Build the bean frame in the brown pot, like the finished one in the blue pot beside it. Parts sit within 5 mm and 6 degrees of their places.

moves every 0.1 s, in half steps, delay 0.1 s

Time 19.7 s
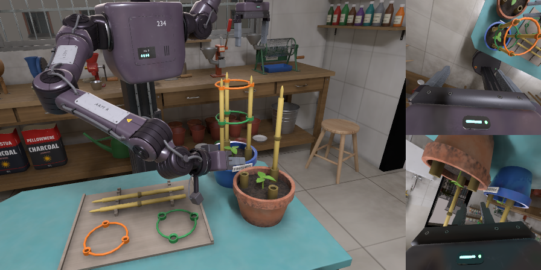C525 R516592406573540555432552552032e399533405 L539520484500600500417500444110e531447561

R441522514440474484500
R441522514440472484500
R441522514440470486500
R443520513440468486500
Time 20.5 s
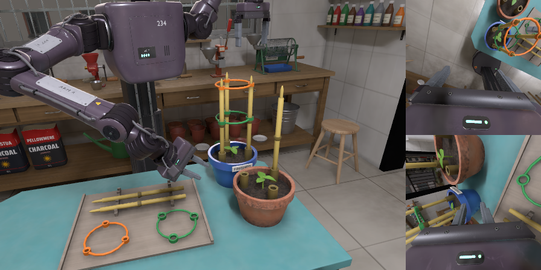C525 R490602412563568537446573458032e379519403 L539520484500600500417500444110e531446561

R441522512446458495500
R441520514446456497500
R441520514447454499500
R441522512451452500500
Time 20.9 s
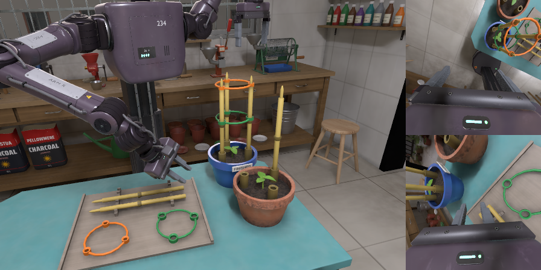C525 R477607414556579526469549418032e372515404 L539520484500600500417500444110e531446561

R441522512453452502500
R439520512453452504500e485478504
R435522515457452505500e481484507
R432522517463456506500
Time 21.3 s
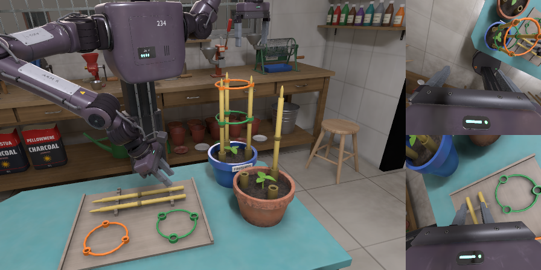C525 R464612417547587515503515401032e367511406 L539520484500600500417500444110e531446561

R438520516477470506500
R455514513489486504500
R476508508496496501500
hold
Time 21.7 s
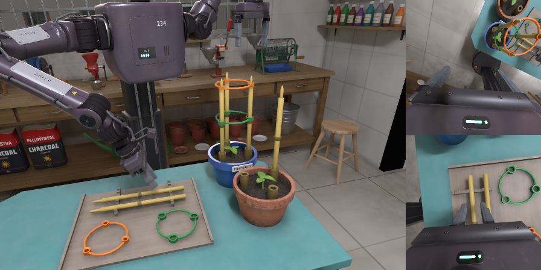C525 R453616419541591509521500402032e361511408 L538520484500600500417500444110e531446561

R500500502
hold
hold
hold
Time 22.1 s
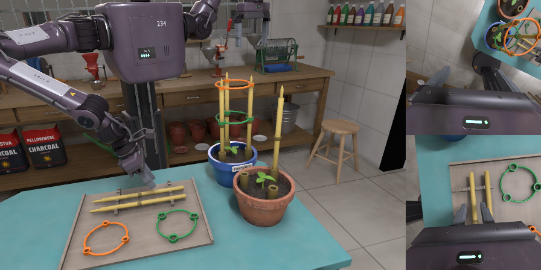C525 R452616419541591509521500402032e361511408 L539520484500600500417500444110e531446561

hold
R502500500
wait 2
R500498502
hold
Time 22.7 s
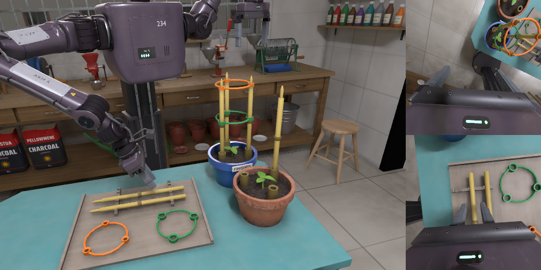C525 R453616419541591509521500402032e362511408 L539520484500600500417500444110e531446561

R500508502
R500524502500498500500
R500536502
R500540502e512528498
